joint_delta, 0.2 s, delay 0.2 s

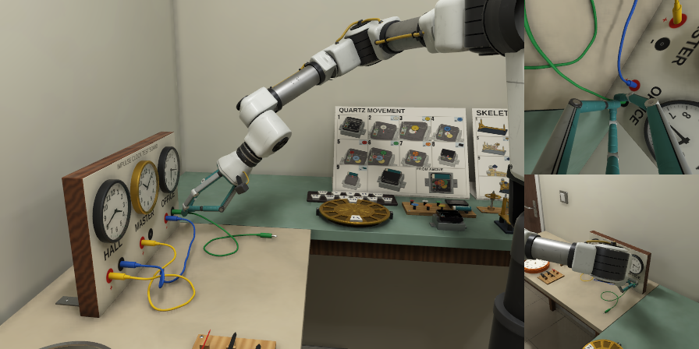R joints 84 72 -111 102 -146 36 -109, 615 -420 53, 70 -8 -71, 71 -8 70, 10, tips 0 13 191, 7 8 201, -7 8 201. Torso joints 455. Camera 405 567 433, 3 -96 -27, -100 -3 0

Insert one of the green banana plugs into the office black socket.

R499500502501497501502534t500515490i516509499m484510499
